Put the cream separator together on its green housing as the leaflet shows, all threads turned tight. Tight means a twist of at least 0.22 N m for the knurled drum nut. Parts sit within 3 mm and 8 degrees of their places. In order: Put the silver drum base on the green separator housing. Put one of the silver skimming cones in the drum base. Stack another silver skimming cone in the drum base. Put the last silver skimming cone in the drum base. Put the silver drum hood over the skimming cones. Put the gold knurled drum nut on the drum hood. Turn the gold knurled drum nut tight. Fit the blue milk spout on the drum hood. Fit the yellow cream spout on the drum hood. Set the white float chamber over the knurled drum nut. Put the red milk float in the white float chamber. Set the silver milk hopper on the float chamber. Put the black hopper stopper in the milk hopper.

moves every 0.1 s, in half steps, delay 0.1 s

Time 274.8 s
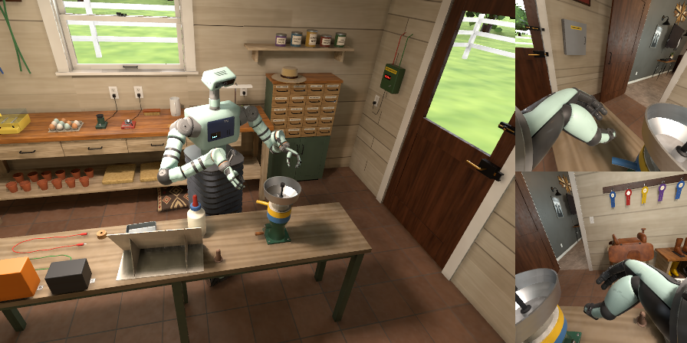C533 R491726565578563497496500400038t513514604i518565606m503564605e391727576 L561727615495563422400500506026t512480604i518441605m504441605e543748708

hold
R499498503
hold
hold
hold
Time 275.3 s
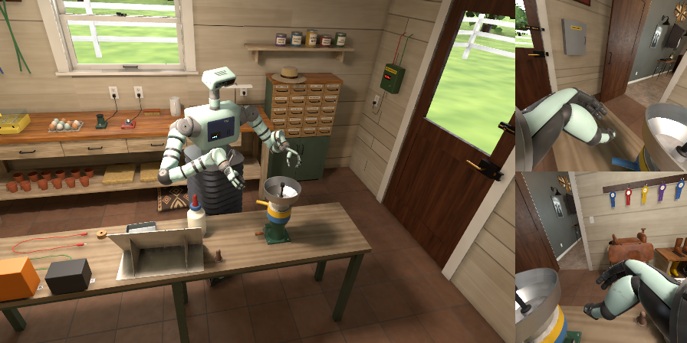C533 R492727565578563497496500400038t513514604i518565606m503564605e391727576 L561727615495563422400500506026t512480604i518441605m504441605e543748708

hold
hold
hold
hold
hold
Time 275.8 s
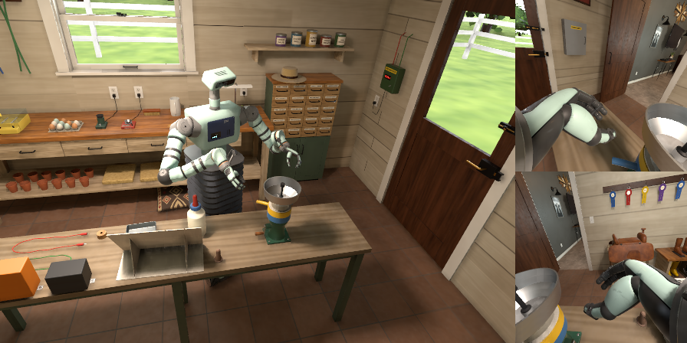C533 R492727565578563497496500400038t513514604i518565606m503564605e391727576 L561727615495563422400500506026t512480604i518441605m504441605e543748708

done
